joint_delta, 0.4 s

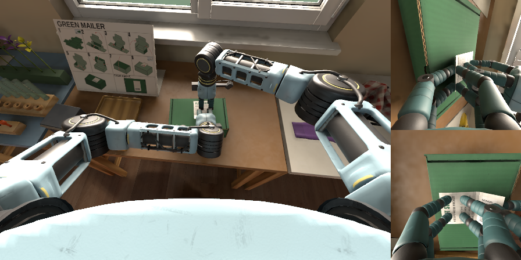R joints 73 15 -87 72 75 -83 -123, 520 -40 878, 0 0 -100, -100 -1 0, 14, tips 19 -15 131, 19 15 131, -19 14 131, -19 -15 131. L joints 53 12 -94 106 4 -95 -85, 448 -32 886, 74 2 -67, 67 2 74, 0, tips 19 5 131, 19 -6 131, -19 -6 130, -19 6 130. Torso joints 731. Base. Head 0 62. Camera 118 0 1412, 47 0 -88, 0 -100 0

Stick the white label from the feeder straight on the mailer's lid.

R494496497491495507497501t500500500i500500500m500500501r500500500 L500502500503501499500500t500489495i500518490m500512494r500488494 B500500500 E499500
